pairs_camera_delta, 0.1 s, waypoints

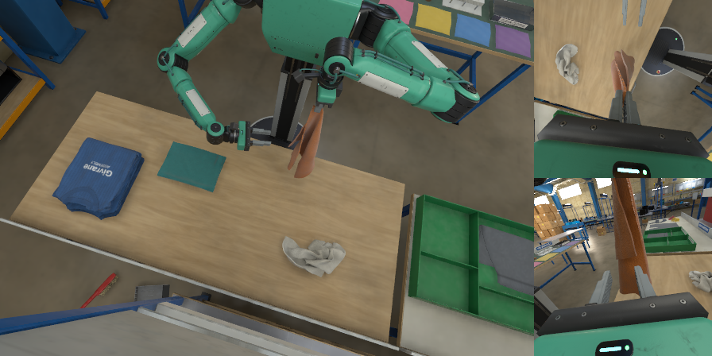R 3 -162 1105, 98 6 19, 1 93 -37, 40. L 165 -229 885, -7 37 92, 11 -92 38, 3. Base. Camera 2123, 8 -37 -93

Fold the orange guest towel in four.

R: position x=+11 y=+15 z=-9 rotation rx=+0.6 ry=-4.5 rz=-5.2 grip=+1 | L: position x=+0 y=+0 z=+0 rotation rx=+0.0 ry=-0.1 rz=-0.3 grip=+2 | base forward=+0 left=+1 turn_left=+0.0
